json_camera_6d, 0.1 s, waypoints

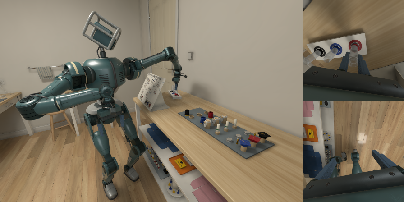R -205 146 719, 5 94 34, -73 27 -63, 110. L 256 -130 1421, -1 90 44, -34 41 -84, 25. Base. Camera 484, -5 -94 -34
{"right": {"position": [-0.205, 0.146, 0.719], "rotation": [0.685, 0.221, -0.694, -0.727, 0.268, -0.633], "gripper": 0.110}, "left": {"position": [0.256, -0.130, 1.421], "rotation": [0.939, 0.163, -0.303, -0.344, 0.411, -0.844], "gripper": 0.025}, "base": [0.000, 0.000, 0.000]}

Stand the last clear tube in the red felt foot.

{"right": {"position": [-0.205, 0.146, 0.719], "rotation": [0.685, 0.221, -0.694, -0.727, 0.268, -0.633], "gripper": 0.110}, "left": {"position": [0.249, -0.120, 1.420], "rotation": [0.940, 0.064, -0.336, -0.320, 0.509, -0.799], "gripper": 0.020}, "base": [0.000, 0.000, 0.000]}
